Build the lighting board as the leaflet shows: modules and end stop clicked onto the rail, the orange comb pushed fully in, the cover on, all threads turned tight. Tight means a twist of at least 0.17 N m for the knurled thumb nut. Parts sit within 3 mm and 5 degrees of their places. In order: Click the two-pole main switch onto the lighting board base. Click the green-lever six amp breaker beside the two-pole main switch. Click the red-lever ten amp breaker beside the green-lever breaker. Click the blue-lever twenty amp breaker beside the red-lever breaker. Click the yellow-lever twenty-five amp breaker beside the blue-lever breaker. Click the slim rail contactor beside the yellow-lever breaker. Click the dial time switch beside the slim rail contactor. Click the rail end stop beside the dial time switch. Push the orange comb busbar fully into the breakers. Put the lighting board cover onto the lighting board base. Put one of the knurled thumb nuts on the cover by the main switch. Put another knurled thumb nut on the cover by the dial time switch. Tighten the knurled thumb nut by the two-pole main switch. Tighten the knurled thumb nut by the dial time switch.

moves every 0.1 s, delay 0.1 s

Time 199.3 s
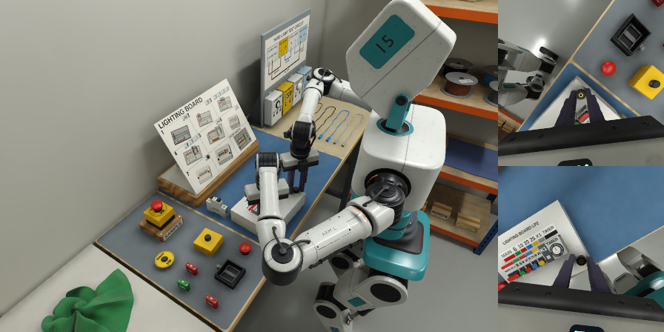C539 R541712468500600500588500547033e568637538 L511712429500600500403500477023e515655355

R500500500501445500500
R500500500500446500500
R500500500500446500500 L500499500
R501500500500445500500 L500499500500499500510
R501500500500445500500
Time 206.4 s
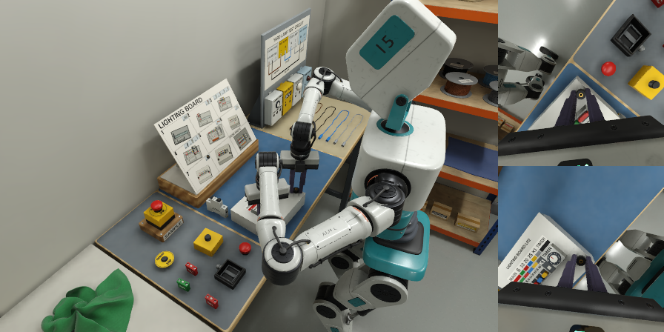C539 R541713468500600500600500494022e568635538 L511712429500600500403500476022e515655355

L500500500500456500500e500497500
L500500500500447500500
L500499500500446500500
L500500499500446500500
L501500500500445500500
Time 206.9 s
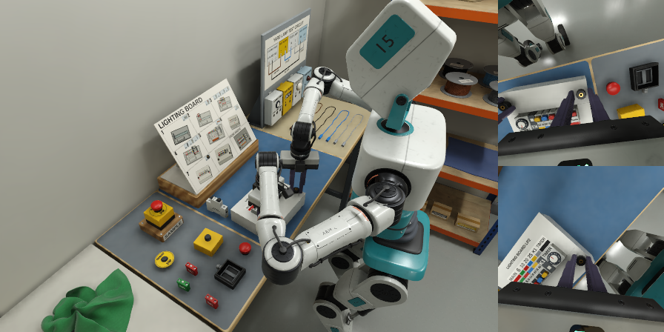C539 R541713468500600500600500494022e568635538 L511712429500600500445500416033e515655355

L501500500500445500500
L500500500500446500500e500498500
L500500500500446500500
L500500500500445500500
L500500500500445500500
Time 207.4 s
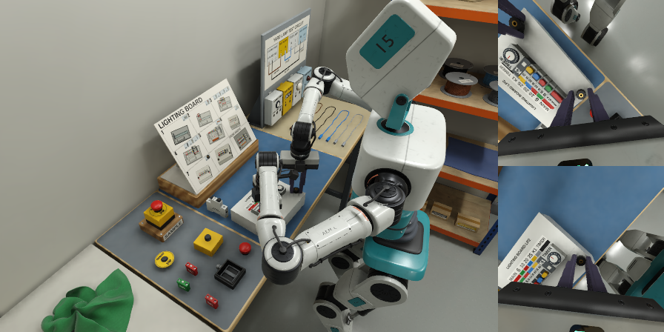C539 R541713468500600500600500494022e568635538 L511712429500600500553500415033e515655355

L500500500500445500500e500498500
L500500500500446500500
L500500500500446500500
L500499500500445500500
L500500500500445500500
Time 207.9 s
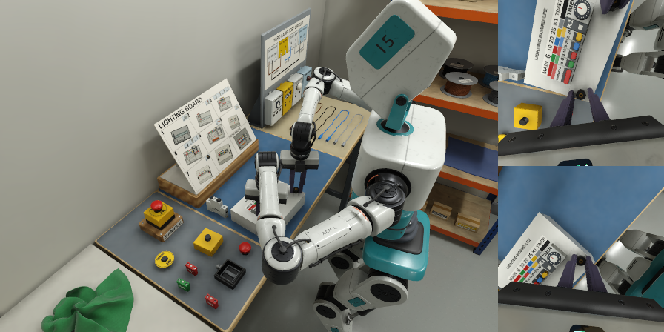C539 R541713468500600500600500494022e568635538 L511712429500600500600500501033e515655355

L500500500500446500500e500497500
L500500500500446500500
L500499500500445500500
L500500500500445500500
L500500500499446500500
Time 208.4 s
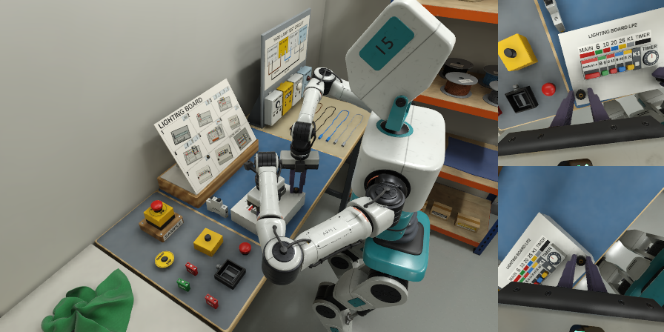C539 R541713468500600500600500494022e568635538 L511712429500600500559499581033e515654355

L500500500499446500500
L500500500500446500500e501497498
L501500500500445500500
L501500499500445500500
L500501500499446500500
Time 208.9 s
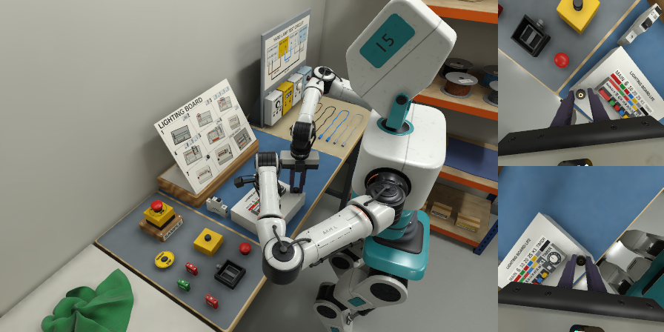C539 R541713468500600500600500494022e568635537 L511712429500600500452500587033e516654355

L499500500499446500500
L500500500500449500467
L500500500500468500500
L500500500500493500500
L500500500500520500500e500497499
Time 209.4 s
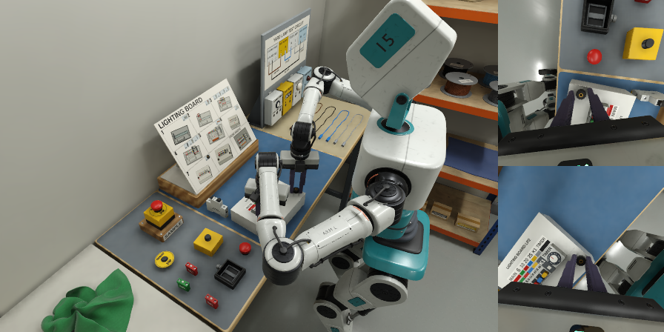C539 R541713468500600500600500494022e568635537 L511712429500600500404500528033e515654355

L501500500500541500500
L500500500500550500500
L500500500500552500500
L500499500500552500500
L500499500500551500500
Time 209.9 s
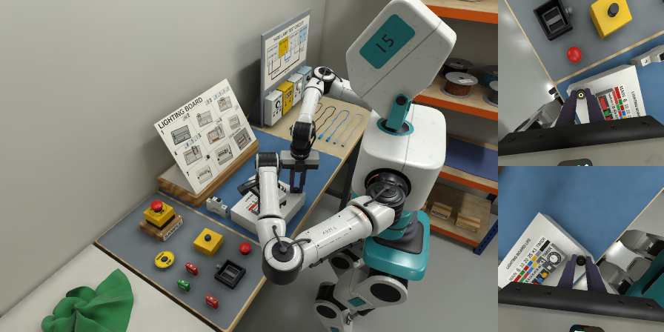C539 R541713468500600500600500494022e568635538 L511712429500600500453500588022e515654355

L500499500500551500500e500496498
L500499500500552500500
L500499500500552500500
L500499500501551500500
L500499500501551500500
